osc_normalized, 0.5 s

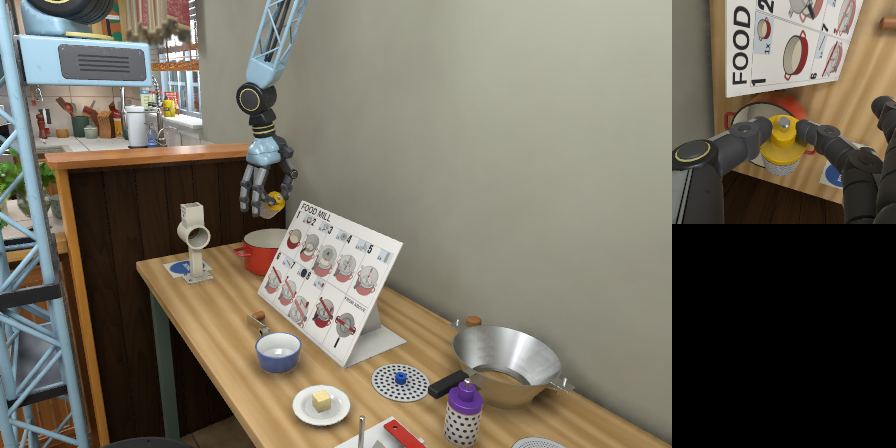R 512 38 283, 21 2 -98, -96 -16 -21, 20, tips 0 -23 175, 30 94 176, 0 20 177, -30 94 176. Camera -10 -1066 592, 52 80 -30, 84 -54 3

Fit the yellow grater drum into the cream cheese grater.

[-0.387, -0.068, -0.234, 0.322, 0.003, 0.009, 0.93, 0.000, 0.000, 0.000, 0.000, 0.000, 0.000, 0.000, 0.000, 0.000, 0.000, 0.000, 0.000]
